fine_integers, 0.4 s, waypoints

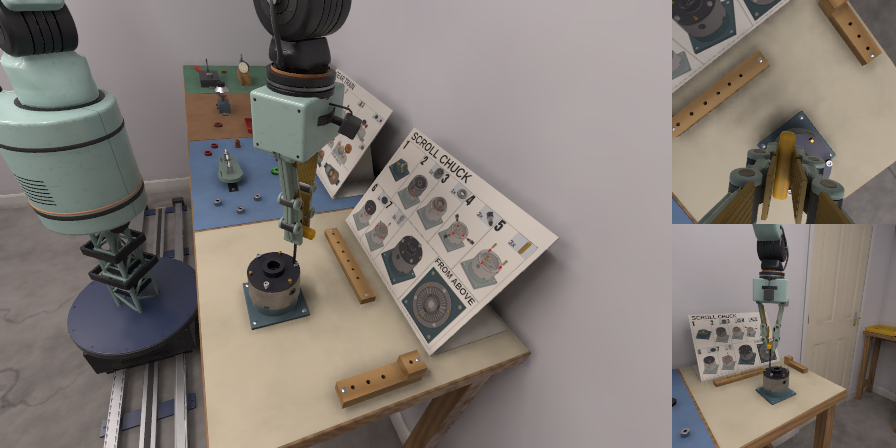R -219 -766 1049, -1 0 -100, -99 16 1, 14. Base. Camera -640 -920 1419, 77 15 -62, 27 -96 9
-21892,-76631,104886,20352,-23871,-46,1428,0,0,0

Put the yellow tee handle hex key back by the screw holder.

-21901,-76630,105038,21964,-22401,-20,1079,9,7,1
